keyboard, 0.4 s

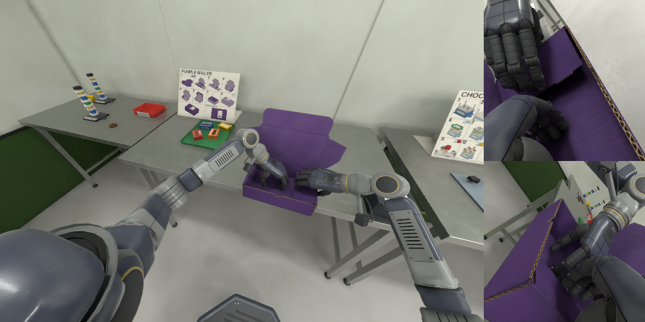R 246 484 372, -8 90 43, -91 -24 34, 67, tips 15 7 125, 21 90 125, 4 88 125, -12 87 122, -27 88 109. L 123 520 416, 0 100 1, -97 0 22, 51, tips 15 -16 124, 21 -84 125, 4 -80 125, -12 -83 121, -27 -86 109. Base. Head 17 43. Camera 1337, 0 68 74, 100 0 0

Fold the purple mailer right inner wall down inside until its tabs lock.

R> d7 f13 w5 k1 e1 l4 x13 thumb 0 9 0 index 0 -4 1 middle 0 -5 0 ring 0 -4 0 little 0 -3 0 L> z4
